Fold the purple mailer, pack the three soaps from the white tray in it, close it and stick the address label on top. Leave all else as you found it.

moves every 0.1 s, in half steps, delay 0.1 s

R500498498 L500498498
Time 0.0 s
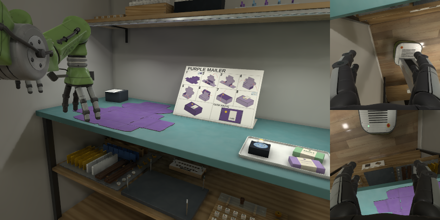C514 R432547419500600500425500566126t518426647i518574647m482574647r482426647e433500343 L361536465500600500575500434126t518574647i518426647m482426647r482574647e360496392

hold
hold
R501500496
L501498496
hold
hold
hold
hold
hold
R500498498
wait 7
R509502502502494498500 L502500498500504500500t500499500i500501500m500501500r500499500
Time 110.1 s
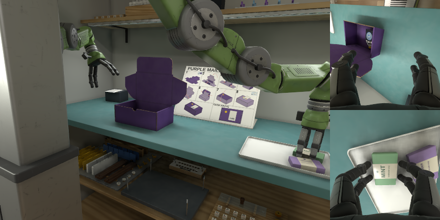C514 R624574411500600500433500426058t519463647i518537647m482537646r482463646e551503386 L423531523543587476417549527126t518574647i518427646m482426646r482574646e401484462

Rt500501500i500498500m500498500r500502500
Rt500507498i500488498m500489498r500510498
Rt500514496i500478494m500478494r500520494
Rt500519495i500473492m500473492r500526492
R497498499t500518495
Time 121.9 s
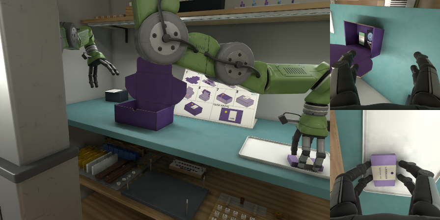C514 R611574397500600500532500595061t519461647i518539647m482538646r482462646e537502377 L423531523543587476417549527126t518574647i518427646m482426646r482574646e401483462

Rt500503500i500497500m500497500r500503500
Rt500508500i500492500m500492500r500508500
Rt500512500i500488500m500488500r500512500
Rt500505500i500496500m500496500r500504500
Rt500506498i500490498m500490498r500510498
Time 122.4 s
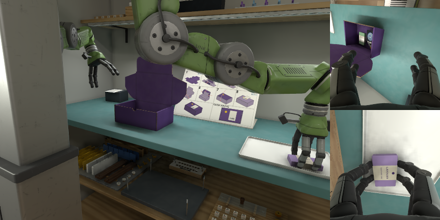C514 R611574397500600500532500595050t519467647i518534647m482533647r482467646e537502377 L423531523543587476417549527126t518574647i518427646m482426646r482574646e401483462

Rt500513496i500479494m500479494r500520495
Rt500518494i500472491m500472491r500527492
R499494498t500518495m500473492
R499484498i500474492
R497448499
R495412503500496500500
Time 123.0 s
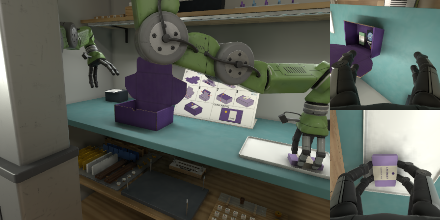C514 R612573397500600500532500595048t519468646i518532646m482532646r482468646e537502377 L423531523543587476417549527126t518574647i518427646m482426646r482574646e401483462

R480402518500482500500
R462412535501468502500
R446442550501456502500
R435472561498446501500
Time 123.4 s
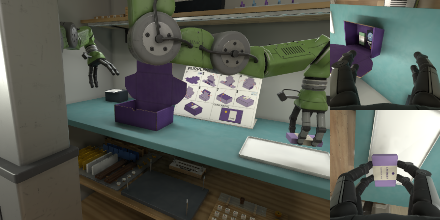C514 R608554401501600500520500598048t519468646i518532646m482532646r482468646e533496378 L423531523543587476417549527126t518574647i518427646m482426646r482574646e401483462

R431486565498442501500
R433488564501442502500
R433488564501444502500
R433488564501444502500
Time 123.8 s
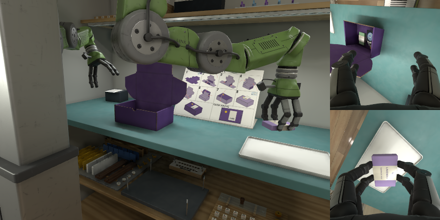C514 R594549415501600500479500598048t519468646i518532646m482532646r482468646e524497381 L423531523543587476417549527126t518574647i518427646m482426646r482574646e401483462

R433488564501442502500
R434488563501442502500
R434490563501444502500
R431488565500446500500
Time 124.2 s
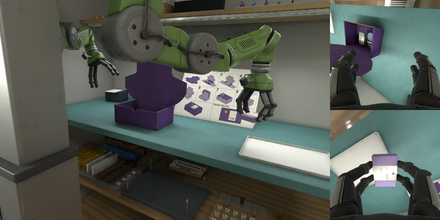C514 R579547429501600500439500580048t519468646i518532646m482532646r482468646e517497384 L423531523543587476417549527126t518574647i518427646m482426646r482574646e401483462

R416490571498450501500
R405490580501460502500
R396494580501476502500
R390498579
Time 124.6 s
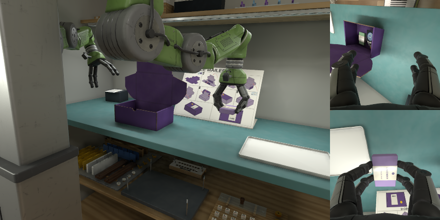C514 R559545448501600500414501550048t519468646i518532646m482532646r482468646e509497389 L423531523543587476417549527126t518574647i518427646m482426646r482574646e401483462

R388498578
R388498578
R388500578
R388500578
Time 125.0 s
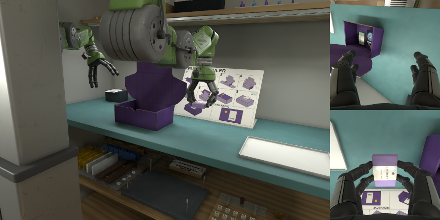C514 R534545465501600499413501549048t519468646i518532646m482532646r482468646e503494396 L423531523543587476417549527126t518574647i518427646m482426646r482574646e401483462

R387498576
R386498574
R383498569
R383502565
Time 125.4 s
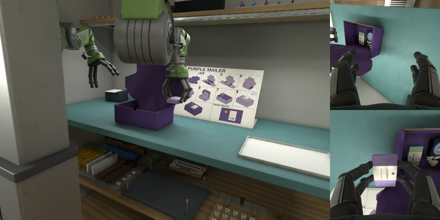C514 R509545482501600499413501549048t519468646i518532646m482532646r482468646e496490408 L423531524543587476417549527126t518574647i518427646m482426646r482574646e401483462

R395518558
R416542546
R456570524
R493588504
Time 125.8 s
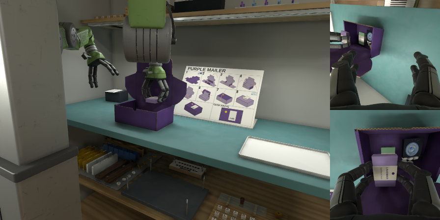C514 R487552494501600499413501548048t519468646i518532646m482532646r482468646e489491417 L423532524543587476417549527126t518574647i518427646m482426646r482574646e401483461

R507578496
R507554496
R504532495
R503518496
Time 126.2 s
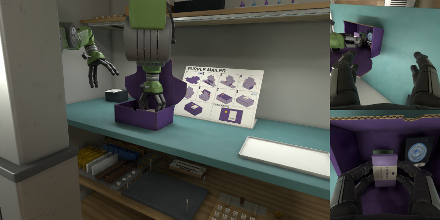C514 R488566494500600499413500549048t519468646i518532646m482532646r482468646e490496417 L423531523543587476417549527126t518574647i518427646m482426646r482574646e401483461

R501508497
hold
hold
hold
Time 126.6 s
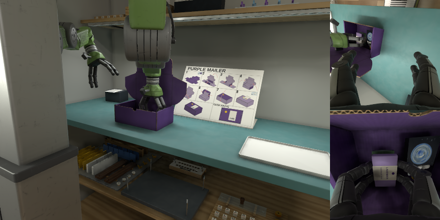C514 R488569494500600500413500549048t519468646i518532646m482532646r482468646e490497417 L423532524543587476417549527126t518574647i518427646m482426646r482574646e401483462

hold
hold
R503498496
Re501520497
Re501518497
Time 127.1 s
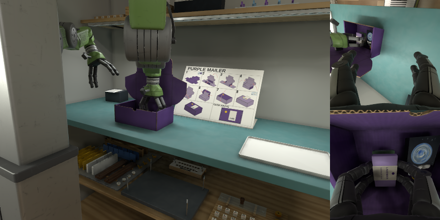C514 R488569494500600500413500549048t519468646i518532646m482532646r482468646e490497417 L423531523543587476417549527126t518574647i518427646m482426646r482574646e401483462

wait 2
Rt500513497i500481495m500480495r500520494
Rt500504499i500493499m500493499r500507499
Rt500499500i500501500m500501500r500499500
Rt500499500i500501500m500501500r500499500
Rt500498500i500502500m500502500r500499500
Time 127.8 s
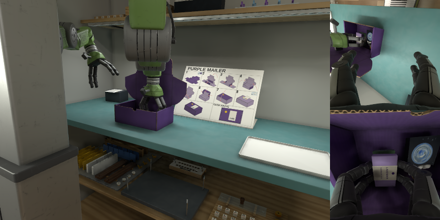C514 R488569494500600500413500549052t519466646i518534646m482534646r482466646e490499416 L423531523543587476417549527126t518574647i518427646m482426646r482574646e401483462

Rt500498500i500502500m500502500r500498500
Rt500496500i500504500m500504500r500496500
Rr500496500
hold
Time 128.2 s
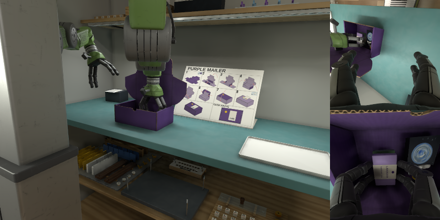C514 R488568494500600500413500549057t519463646i518537646m482537646r482463646e490499416 L423531523543587476417549527126t518574647i518427646m482426646r482574646e401483462

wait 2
R501496497
R501490497
R499476498
R498458496
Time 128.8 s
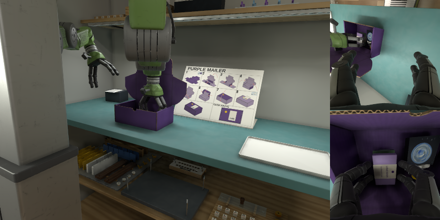C514 R488568494500600500413500549060t519462646i518538646m482538646r482462646e490498416 L423531523543587476417549527126t518574647i518427646m482426646r482574646e401483462

R495426498
R497402495501502502500
R515404478503510510500e514474481
R538420456505518518500
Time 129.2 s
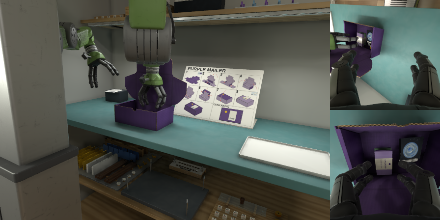C514 R487553494500600501413499550061t519462646i518538646m482538646r482462646e490493416 L423531524543587475417549527126t518574647i518427646m482426646r482574646e401483462

R554442441506524524500
R562462434507526526500
R563474436507526526500
R560476439507526526500 L501498497500498500500
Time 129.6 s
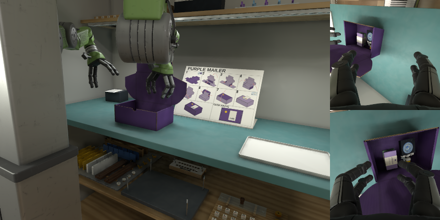C514 R497540483485599508424483562061t519462646i518538646m482538646r482462646e496492403 L423531523544587475417549527126t518574647i518427646m482426646r482574646e401483462

R559478449506528527500 L504498500494488501500
R560480460503528526500 L510496501488478502500
R561482473502528524500 L514496504486474503500
R559486483501528522500 L515496503486474503500
